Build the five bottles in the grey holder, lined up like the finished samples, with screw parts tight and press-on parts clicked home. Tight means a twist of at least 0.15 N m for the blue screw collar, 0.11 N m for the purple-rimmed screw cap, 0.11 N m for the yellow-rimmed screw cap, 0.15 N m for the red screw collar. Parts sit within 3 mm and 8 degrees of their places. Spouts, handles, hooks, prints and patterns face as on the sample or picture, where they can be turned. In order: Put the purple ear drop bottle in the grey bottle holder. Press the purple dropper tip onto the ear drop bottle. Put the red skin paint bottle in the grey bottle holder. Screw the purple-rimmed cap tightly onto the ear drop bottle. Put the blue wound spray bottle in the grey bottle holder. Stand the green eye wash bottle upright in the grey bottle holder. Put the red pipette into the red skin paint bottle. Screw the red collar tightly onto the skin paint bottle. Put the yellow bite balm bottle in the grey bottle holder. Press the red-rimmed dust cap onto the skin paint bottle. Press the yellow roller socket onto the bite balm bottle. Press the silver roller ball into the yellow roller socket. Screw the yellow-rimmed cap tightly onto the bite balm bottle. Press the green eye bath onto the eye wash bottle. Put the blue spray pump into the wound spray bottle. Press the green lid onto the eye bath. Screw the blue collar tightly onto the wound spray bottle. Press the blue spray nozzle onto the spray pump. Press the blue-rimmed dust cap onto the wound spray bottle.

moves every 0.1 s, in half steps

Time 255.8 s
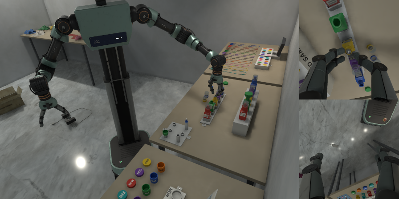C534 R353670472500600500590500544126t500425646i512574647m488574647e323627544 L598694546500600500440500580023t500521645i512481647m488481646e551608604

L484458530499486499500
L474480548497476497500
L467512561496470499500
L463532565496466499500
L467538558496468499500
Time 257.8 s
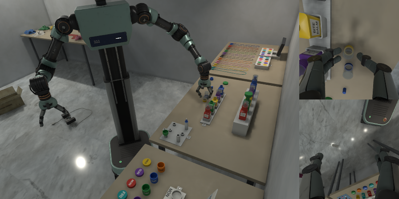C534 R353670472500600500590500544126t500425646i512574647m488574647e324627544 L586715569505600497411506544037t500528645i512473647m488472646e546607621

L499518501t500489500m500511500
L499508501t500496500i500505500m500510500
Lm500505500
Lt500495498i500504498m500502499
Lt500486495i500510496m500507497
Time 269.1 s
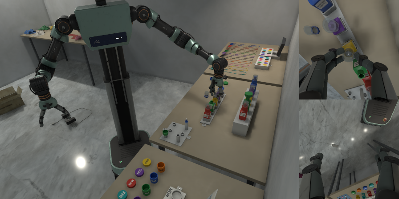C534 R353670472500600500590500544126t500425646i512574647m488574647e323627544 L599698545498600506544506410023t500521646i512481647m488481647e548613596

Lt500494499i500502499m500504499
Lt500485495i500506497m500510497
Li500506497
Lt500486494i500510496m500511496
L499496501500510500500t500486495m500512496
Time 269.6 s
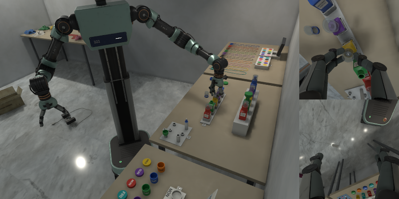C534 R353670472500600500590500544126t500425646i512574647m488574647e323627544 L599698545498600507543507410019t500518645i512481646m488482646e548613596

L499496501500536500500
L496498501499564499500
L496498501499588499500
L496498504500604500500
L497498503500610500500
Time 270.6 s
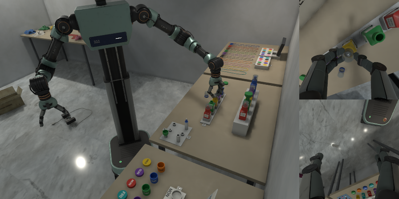C534 R353670472500600500590500544126t500425646i512574647m488574647e323627544 L598698546507600501404507474018t500518645i512482646m488482646e549611604

L497498503500610500500
L499498504500610500500
L500498506499608501500
L500498506499604501500t500482492i500513495m500515494
L500498506500604500500
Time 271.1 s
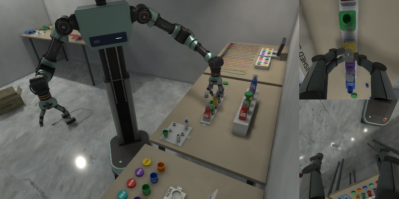C534 R353670472500600500590500544126t500425646i512574647m488574647e323627544 L598698546504600495425506566018t500518645i512482646m488482646e550608606

L500498503500606500500
L501496501500608500500
L501498501500606500500t500480491i500515495m500517494
L500498503500604500500
L500498503499606499500
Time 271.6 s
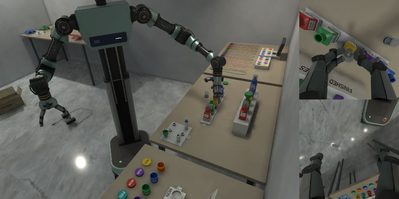C534 R353670472500600500590500544126t500425646i512574647m488574647e323627544 L599698547498600494513506599018t500518645i512482646m488483646e550609604

L501498501500606500500
L501498501500608500500
L500498500500608500500
L500498500500610500500
L499498499500610500500
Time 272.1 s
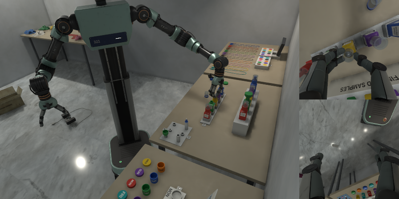C534 R353670472500600500590500544126t500425646i512574647m488574647e323627544 L599698546493600499590507543018t500518645i512482646m488483646e549611599

L499498499500610500500
L499498499499612499500
L499498499500612500500
L499498499500598500500
L497498500500578500500t500483493i500513495m500514495
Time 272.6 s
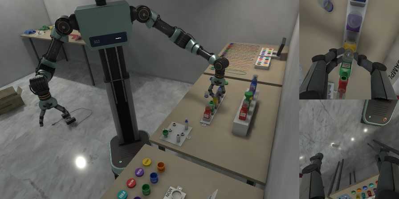C534 R353670472500600500590500544126t500425646i512574647m488574647e323627544 L599699546494600504590507458018t500518645i512482646m488483646e548613595

L499496501500548500500t500493497i500505498m500506498
Lt500501500i500499500m500499500
Lt500502500i500498500m500498500
L497498503t500503500i500497500m500497500
Lt500503500i500496500m500496500
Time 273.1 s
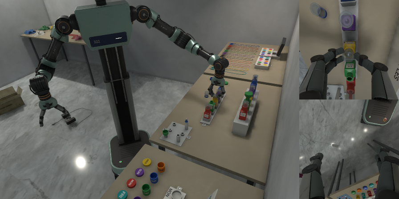C534 R353670472500600500590500544126t500425646i512574647m488574647e323627544 L599699546495600506579507440023t500521645i512480647m488480646e548613595

Lt500505500i500496500m500495500
hold
Lm500498500
hold
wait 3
L499498501499478499500
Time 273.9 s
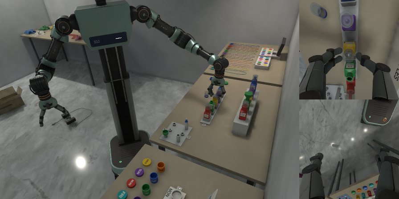C534 R353670472500600500590500544126t500425646i512574647m488574647e323627544 L599699546495600506580507440032t500525645i512476647m488476647e548613595

L500498503499450499500
L499498504500424500500
L499496504500402500500
L499498504500392500500
L499498504500388500500
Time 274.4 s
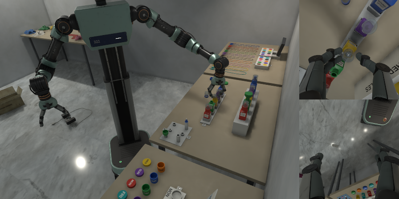C534 R353670472500600500590500544126t500425646i512574647m488574647e323627544 L599699546494600501600506507032t500525645i512476647m488476647e549612597

L497498506500388500500
L499496504500388500500
L496498504500390500500
L494498503500392500500
L494498503500394500500
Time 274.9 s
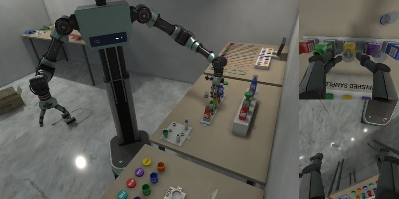C534 R353670472500600500590500544126t500425646i512574647m488574647e323627544 L599699547496600495546506589032t500525645i512476647m488476647e550610602

L497496503500396500500
L496498501500396500500
L494498500500392500500
L496498501499394499500
L497496500499396499500
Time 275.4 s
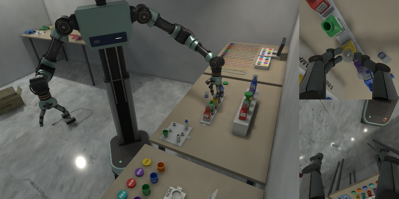C534 R353670472500600500590500544126t500425646i512574647m488574647e323627544 L598699546501600494461506592032t500525645i512476647m488476647e550608606

L497498500500394500500
L497498500500394500500
L497498497500392500500
L497498497500394500500
L499498499500390500500
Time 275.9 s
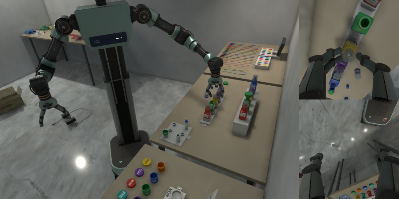C534 R353670472500600500590500544126t500425646i512574647m488574647e323627544 L598699546506600498402506519032t500525645i512476647m488476647e549610605

L500498500500388500500
L500498500500388500500
L500498500500390500500
L500498500500388500500
L501496499500390497500
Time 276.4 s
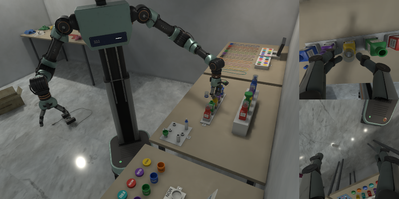C534 R353670472500600500590500544126t500425646i512574647m488574647e323627544 L598699545504600504440506420032t500525645i512476647m488476647e548612600

L500498500501388499500
L501498501500388500500
L501498501500394500500t500494500i500505500m500505500
L501496501500410500500t500490500
L500498503500436500500t500496500i500505500m500505500
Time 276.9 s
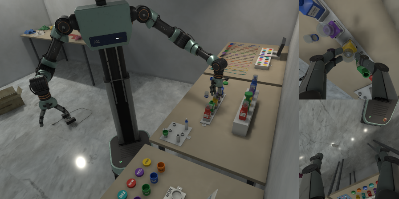C534 R353670472500600500590500544126t500425646i512574647m488574647e323627544 L599699545499600507525507403028t500523645i512478647m488478647e548613596

L500498503500470500500t500495500i500505500m500505500
Lt500498499i500502499m500502499
Lt500489496i500507498m500507498
Lt500481492i500512495m500513495
Lt500479490i500515494m500516494
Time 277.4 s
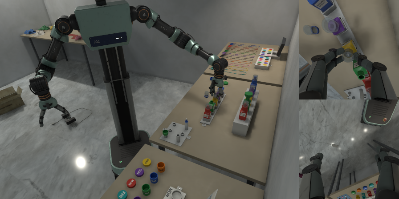C534 R353670472500600500590500544126t500425646i512574647m488574647e323627544 L599699545498600507544507410019t500517645i512481646m488481646e548613595

Lt500480491i500516494
L497496503500506500500m500516494
L497496503499530499500
L496498501499558499500
L496498501500584500500
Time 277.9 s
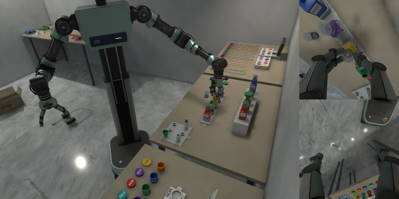C534 R353670472500600500590500544126t500425646i512574647m488574647e323627544 L599699545499600506530506405018t500516645i512481646m488481646e548613597

L496498501500602500500
L496498501500610500500
L497498503500612500500
L496498504500610500500
L496498504499610499500
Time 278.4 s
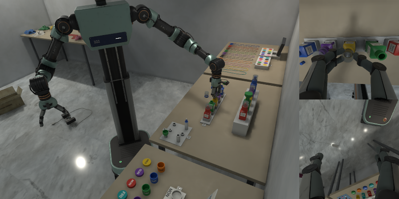C534 R353670472500600500590500544126t500425646i512574647m488574647e323627544 L598699545505600504433507426018t500516645i512481646m488481646e548612601

L496498504500612500500
L499498504500610500500
L499498504499612501500
L499498504500610500500
L500498506500608500500
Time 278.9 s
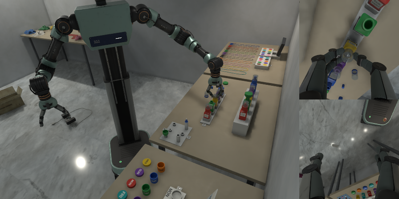C534 R353670472500600500590500544126t500425646i512574647m488574647e323627544 L598699546506600497402507519018t500516645i512481646m488481646e549610605

L500498506500608500500
L500498506500606500500
L500498503500606500500
L500498503500604500500
L500498503500606500500
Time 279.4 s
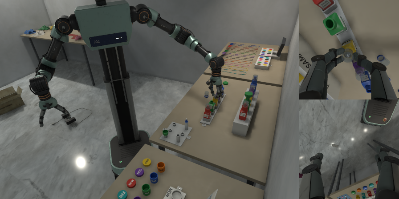C534 R353670472500600500590500544126t500425646i512574647m488574647e323627544 L598699547501600494462506592018t500516645i512481646m488481646e550609606

L501498501500606500500
L501498501500608500500
L501498501500604500500
L500496500500606500500
L500496500500608500500
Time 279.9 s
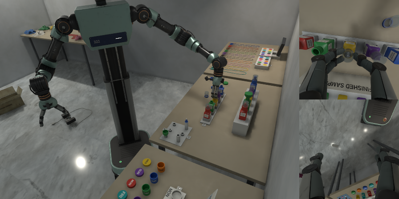C534 R353670472500600500590500544126t500425646i512574647m488574647e323627544 L599699547496600495546507588018t500517645i512481646m488481646e549610601

L500498500500608500500
L500498500500610500500
L500498500499612499500
L499498499499610499500
L499498499500612500500
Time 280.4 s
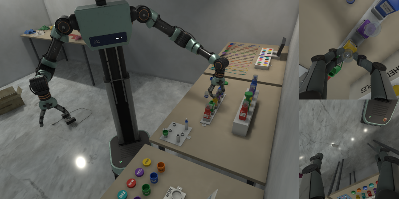C534 R353670472500600500590500544126t500425646i512574647m488574647e323627544 L599699546494600501600507497018t500517645i512481646m488481646e549612596

L497498500500598500500
L499498499500582500500t500482492
L497498500500554500500t500491497i500508498m500508498
L499496501500524500500t500501500i500499500m500499500
Lt500502500i500498500m500498500
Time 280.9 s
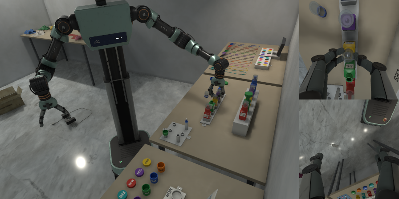C534 R353670472500600500590500544126t500425646i512574647m488574647e323627544 L599699546495600505580507440020t500518645i512481646m488481646e548613594

Lt500502500i500497500m500497500
Lt500503500i500497500m500496500
Lt500503500i500497500
Li500498500m500498500
Lt500503500
